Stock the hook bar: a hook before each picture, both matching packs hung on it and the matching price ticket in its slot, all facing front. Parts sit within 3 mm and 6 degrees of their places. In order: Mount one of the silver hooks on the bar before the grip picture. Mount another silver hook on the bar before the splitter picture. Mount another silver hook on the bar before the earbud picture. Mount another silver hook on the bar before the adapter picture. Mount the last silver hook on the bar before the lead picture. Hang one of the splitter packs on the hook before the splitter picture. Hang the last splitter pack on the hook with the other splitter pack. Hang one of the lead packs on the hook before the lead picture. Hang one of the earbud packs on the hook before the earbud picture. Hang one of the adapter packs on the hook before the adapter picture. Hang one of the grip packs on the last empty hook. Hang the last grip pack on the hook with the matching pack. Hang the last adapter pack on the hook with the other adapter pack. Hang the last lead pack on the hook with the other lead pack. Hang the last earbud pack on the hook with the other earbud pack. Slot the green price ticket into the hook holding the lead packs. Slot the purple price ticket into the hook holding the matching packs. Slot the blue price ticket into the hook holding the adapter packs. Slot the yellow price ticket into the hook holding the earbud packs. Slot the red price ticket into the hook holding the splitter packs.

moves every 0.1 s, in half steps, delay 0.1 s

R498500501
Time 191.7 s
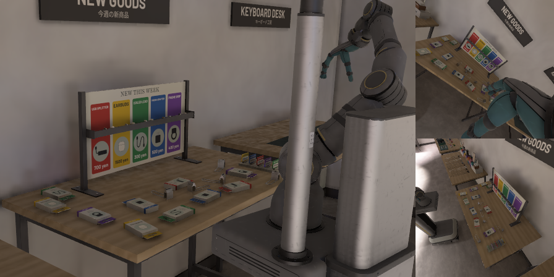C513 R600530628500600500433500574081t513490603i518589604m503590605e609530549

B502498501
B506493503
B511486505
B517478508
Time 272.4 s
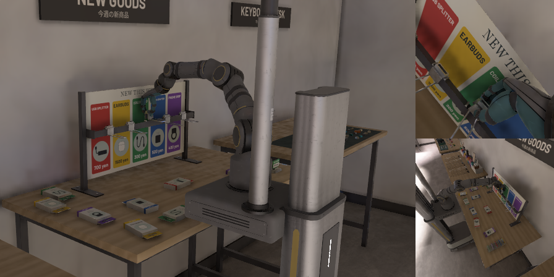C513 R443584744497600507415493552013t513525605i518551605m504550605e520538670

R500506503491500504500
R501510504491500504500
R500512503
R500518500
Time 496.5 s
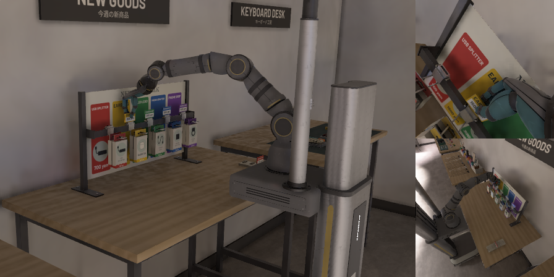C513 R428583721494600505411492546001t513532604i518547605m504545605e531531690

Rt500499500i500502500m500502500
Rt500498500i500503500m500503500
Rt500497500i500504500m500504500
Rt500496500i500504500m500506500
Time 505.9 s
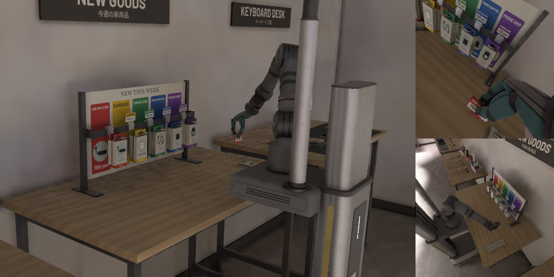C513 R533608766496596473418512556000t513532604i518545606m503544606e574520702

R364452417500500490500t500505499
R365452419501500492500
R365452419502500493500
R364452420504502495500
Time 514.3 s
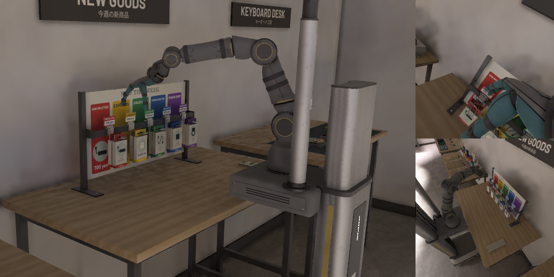C513 R439566681483597482412494548081t513489603i518590604m503590605e549516677

hold
hold
hold
hold
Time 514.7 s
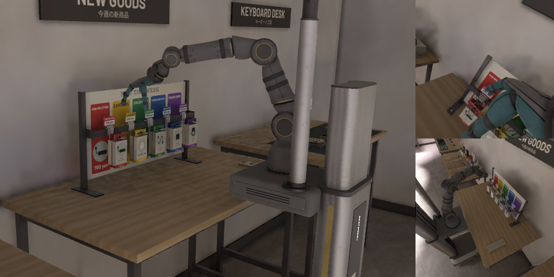C513 R439566681483597481412494548081t513490603i518589604m503590605e549516677

hold
hold
hold
hold
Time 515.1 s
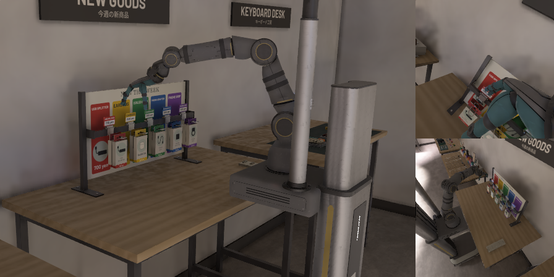C513 R439566681483597482412494548081t513490603i518589604m503590605e549516677

done
